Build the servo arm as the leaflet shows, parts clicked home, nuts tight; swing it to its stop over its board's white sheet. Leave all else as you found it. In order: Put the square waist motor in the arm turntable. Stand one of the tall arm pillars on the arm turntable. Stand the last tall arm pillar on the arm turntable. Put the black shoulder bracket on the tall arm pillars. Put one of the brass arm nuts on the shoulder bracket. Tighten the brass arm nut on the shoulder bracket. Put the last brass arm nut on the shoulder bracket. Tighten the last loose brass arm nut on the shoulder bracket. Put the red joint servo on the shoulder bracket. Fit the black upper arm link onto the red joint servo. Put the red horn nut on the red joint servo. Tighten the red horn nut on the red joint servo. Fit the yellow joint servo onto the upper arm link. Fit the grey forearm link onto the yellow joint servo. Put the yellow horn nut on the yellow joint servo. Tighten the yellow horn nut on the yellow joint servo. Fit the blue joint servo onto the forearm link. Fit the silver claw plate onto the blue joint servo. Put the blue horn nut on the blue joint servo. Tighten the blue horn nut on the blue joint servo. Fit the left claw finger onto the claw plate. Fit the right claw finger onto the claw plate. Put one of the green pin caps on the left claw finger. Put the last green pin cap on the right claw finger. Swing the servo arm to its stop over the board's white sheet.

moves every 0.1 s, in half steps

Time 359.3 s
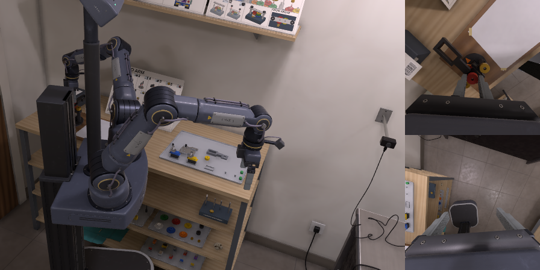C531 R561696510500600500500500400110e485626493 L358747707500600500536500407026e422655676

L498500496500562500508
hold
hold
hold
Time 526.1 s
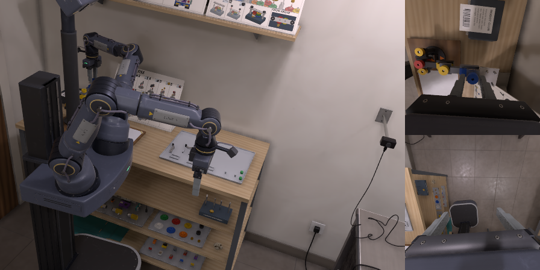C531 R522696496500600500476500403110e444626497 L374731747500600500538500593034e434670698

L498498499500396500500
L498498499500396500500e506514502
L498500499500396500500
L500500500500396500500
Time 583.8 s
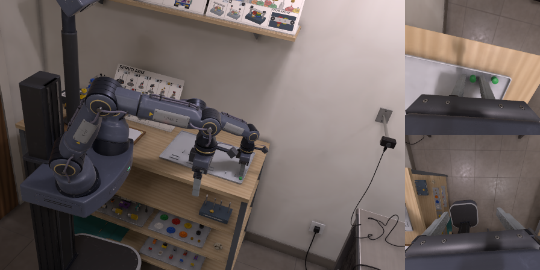C531 R522696496500600500476500403110e444626497 L585780631500600500478500402028e515690612

hold
hold
hold
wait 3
L498484499
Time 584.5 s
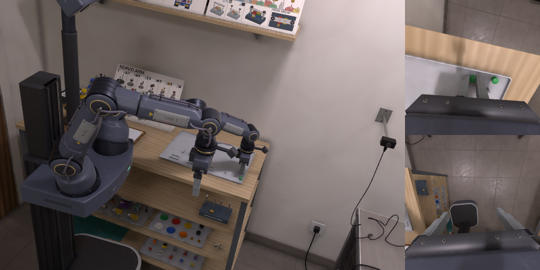C531 R522696496500600500476500403110e444626497 L585780631500600500478500402014e515690612

L496470499
L488458506
L477454517
L453462535
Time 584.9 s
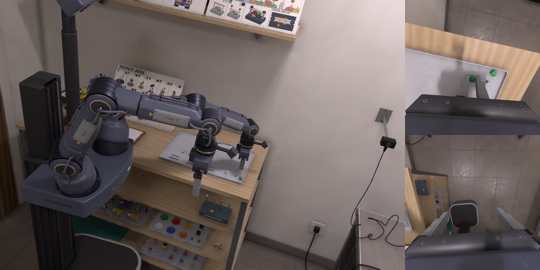C531 R522696496500600500476500403110e444626497 L583774632500600500478500402014e514682611

L431472551e482432494
L419476559
L417476562
L415478561
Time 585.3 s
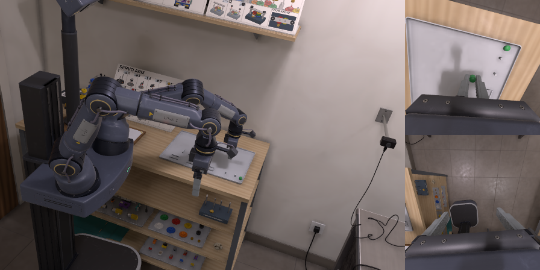C531 R522696496500600500476500403110e444626497 L569768644501600500478500402014e509666612

L414478560
L413476562e475450523
L415476561e475456526
L415478558e473458532
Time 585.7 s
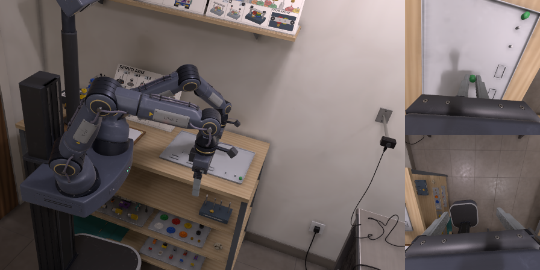C531 R522696496500600500476500403110e444626497 L550763657501600500478500402014e503654618

L413478562e472458537
L411476560e469460537
L413476557
L413478557
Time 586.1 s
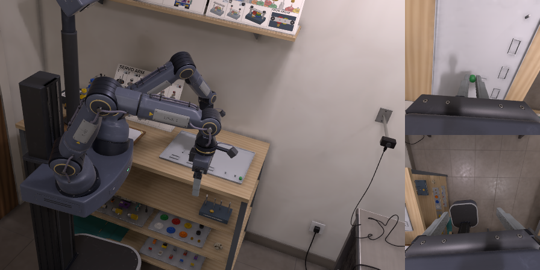C531 R522696496500600500476500403110e444626497 L530758672501600500478500402014e496645626

L412478559
L413478557
L411476558e464474538
L412476556e466478534
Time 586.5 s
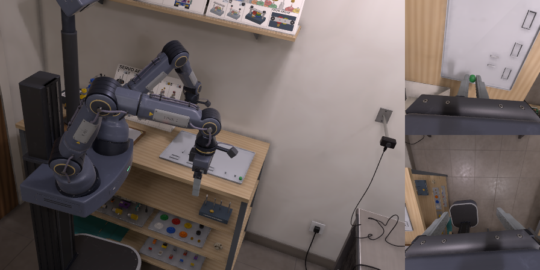C531 R522696496500600500476500403110e444626497 L513754683501600500478500402014e487638636

L410478555e462480536
L410478555e461482538
L410478555e462484536
L411478553e463486535
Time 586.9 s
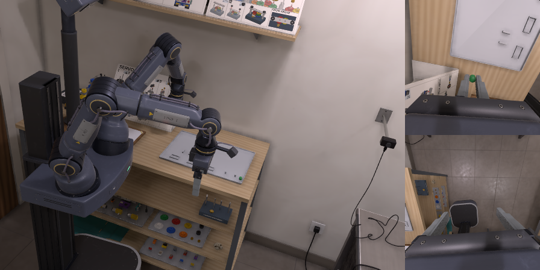C531 R522696496500600500476500403110e444626497 L494749696501600500478500402014e478634645

L409478554e464490533
L410476552e466494532
L410476552e468496531
L407478552e470500533
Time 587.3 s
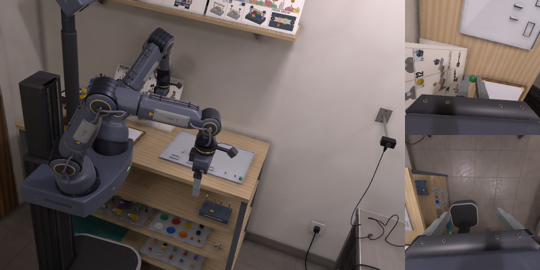C531 R522696496500600500476500403110e444626497 L472744709500600500478500402014e470632652

L408478551e474504533
L408478551e477506533
L408476551e480510535
L407478549e481516538
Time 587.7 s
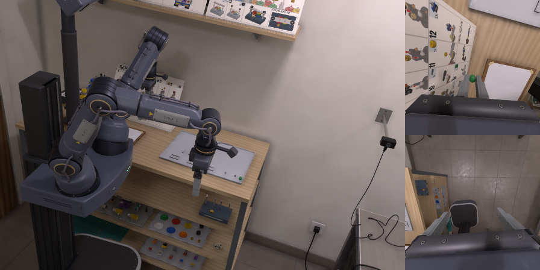C531 R522696496500600500476500403110e444626497 L455740719500600500478500402014e465633660

L407478549e481520541
L405478548e482524544
L408478548e480526545
L405478548e475530549
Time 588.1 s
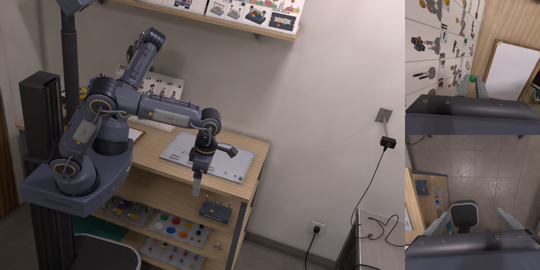C531 R522696496500600500476500403110e444626497 L433735732500600500478500402014e461638670

L405476548e470532550
L408478545e465534549
L405478545e458538551
L406478544e452540549
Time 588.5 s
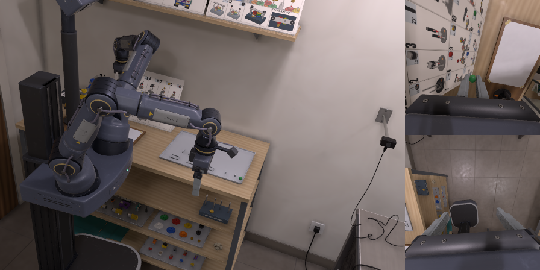C531 R522696496500600500476500403110e444626497 L413730742500600499478499402014e453646681

L403476544e444544547
L404478543e436546544
L403478544e424548543
L403482544e412554539
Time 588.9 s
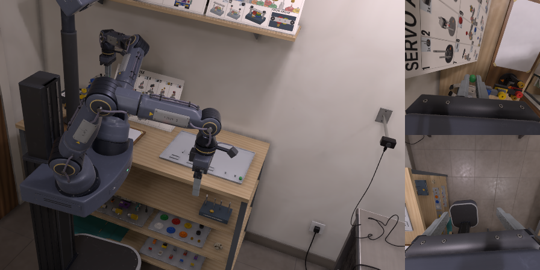C531 R522696496500600500476500403110e444626497 L392725753500600499478499402014e439657691

L410490539e408556531
L423502532
L447514523
L474518511
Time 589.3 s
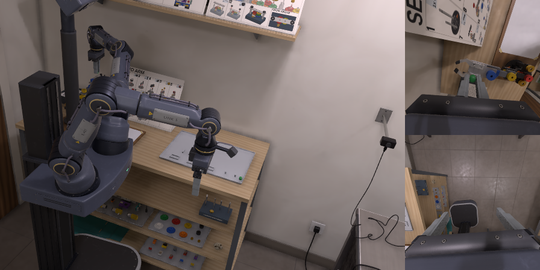C531 R522695496500600500476500403110e444626497 L377725759500600499478499402014e421668696

L490514503
hold
hold
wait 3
L500500497
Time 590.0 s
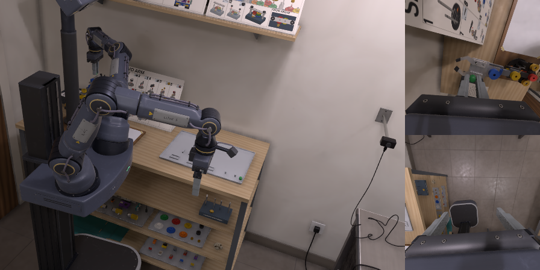C531 R522696496500600500476500403110e444626497 L375728760500600500478500402014e420669697

L501500496
hold
hold
hold
L498500499
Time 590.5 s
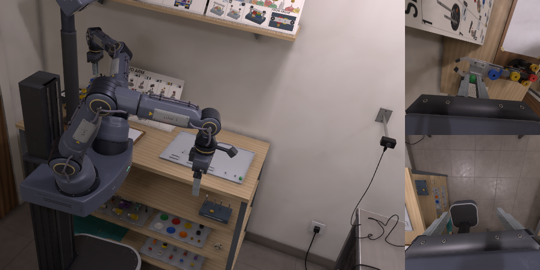C531 R522696496500600500476500403110e444626497 L375728760500600500478500402014e421669697

L498504499
L498508499
L498510499
L498510499
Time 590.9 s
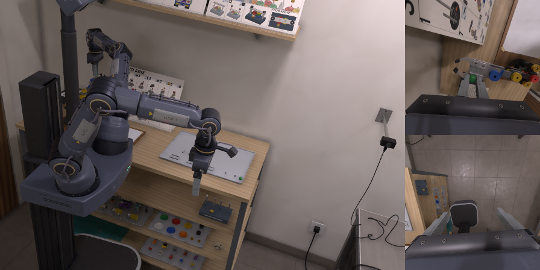C531 R522696496500600500476500403110e444626497 L375730760500600500478500402014e421669697

L498510499
L498508499
L498508499
L500510497
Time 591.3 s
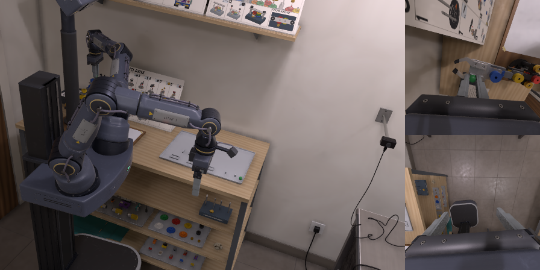C531 R522696496500600500476500403110e444626497 L375732760500600500478500402014e421670697

L500510497
L500512497
hold
L498512496
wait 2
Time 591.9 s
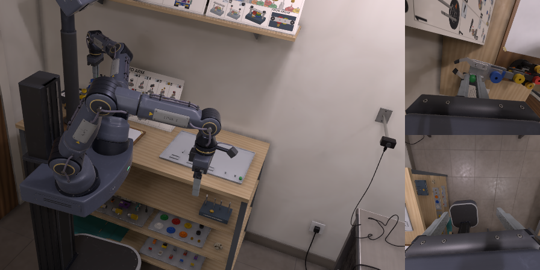C531 R522696496500600500476500403110e444626497 L375732761500600501478501402014e421670697

L498500496
L498490496498498499514
L497490498500498500508
L498494499500500500500
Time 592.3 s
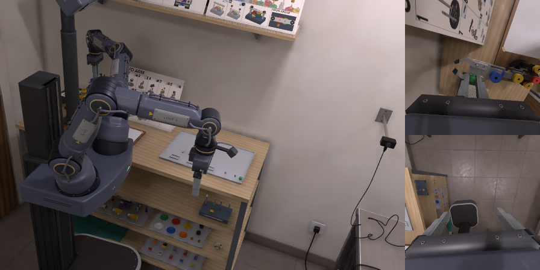C531 R522696496500600500476500403110e444626497 L375731760500600500479500402014e421670697

hold
hold
hold
L498496499
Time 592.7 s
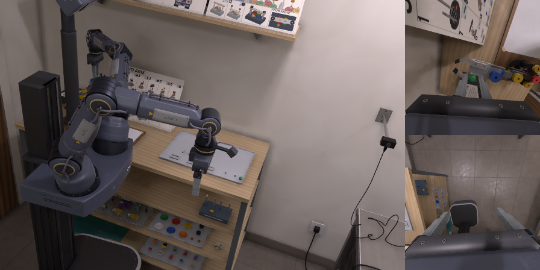C531 R522695496500600500476500403110e444626497 L375731760500600500479500402022e421670697

L498488499
L501480496
L512470491
L528466486500500500508
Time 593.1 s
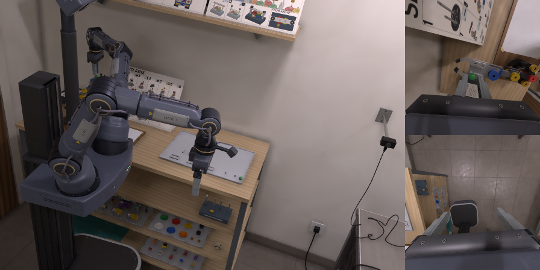C531 R522695496500600500476500403110e444626497 L376727760500600500479500402022e422667696

L554482479500502500500
L578502467e590454481
L594514459500502500500
L596518457500502500500
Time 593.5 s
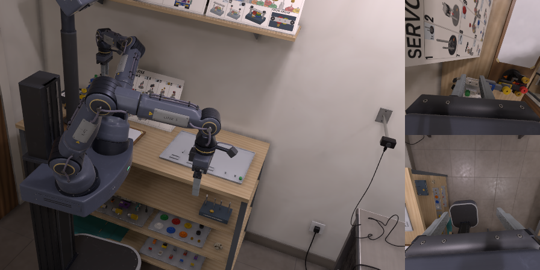C531 R522696496500600500476500403110e444626497 L392727754500600500478500403030e439657692

L596518457
L594518456500502500500
L594518453e560462455
L594520453498502499500
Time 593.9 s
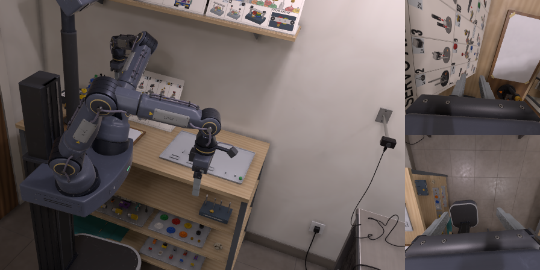C531 R522696496500600500476500403110e444626497 L413731744500600501476501403030e453647682

L596520453498502499500
L592518452500502500500
L592518449500502500500
L589518450e531476453
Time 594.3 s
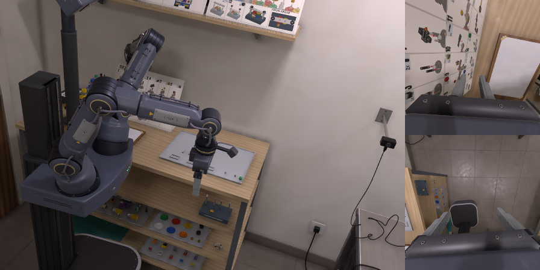C531 R522696496500600500476500403110e444626497 L431735735500600501475501403030e461639670

L592518449498504499500
L593518448
L591518446500502500500
L591518444500502500500
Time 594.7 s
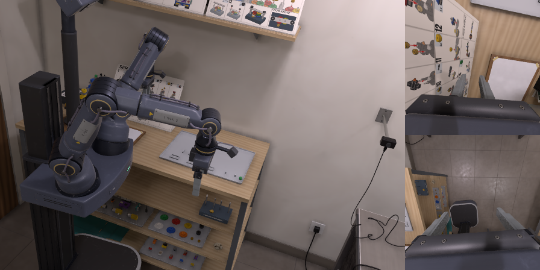C531 R522696496500600500476500403110e444626497 L452739724500600500473500404030e466634661

L590518445e526490462
L587518446498502499500e530496465
L588520441e530498465
L586520440500502500500e530500465
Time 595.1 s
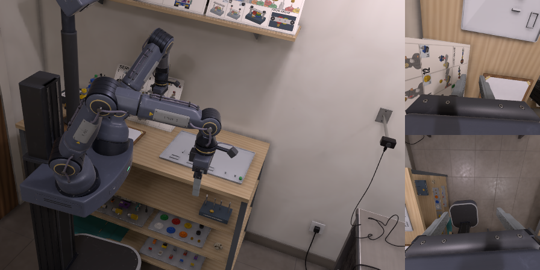C531 R522696496500600500476500403110e444626497 L474744710500600500472500404030e472633652

L588518441e532502464
L586518440500502500500e535506464
L585518439498504499500e536510462
L586518437
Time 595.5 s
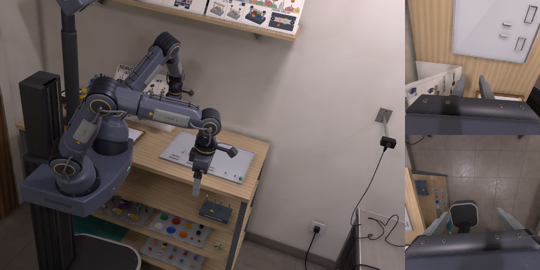C531 R522696496500600500476500403110e444626497 L493749697500600500470500405030e479634644

L586518437501502498500
L581518436501502498500
L584520433
L583518435498502499500e542526454
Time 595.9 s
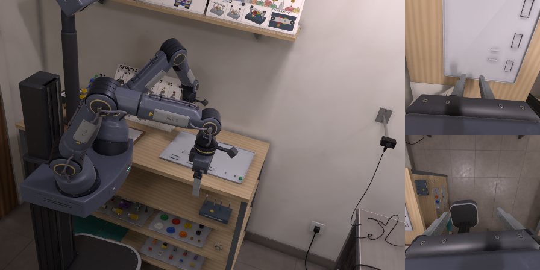C531 R522696496500600500476500403110e444626497 L512753683500600500469501405030e487637635

L582518432500504500500
L579518432
L578518434498502499500
L578518431498502499500
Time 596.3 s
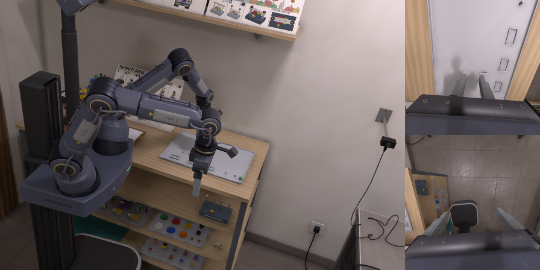C531 R522696496500600500476500403110e444626497 L528757670500600500467500406030e495644625

L578518431e533538450
L579520430501502498500e533542447
L577520428e530544455
L575518429498502499500e526544459
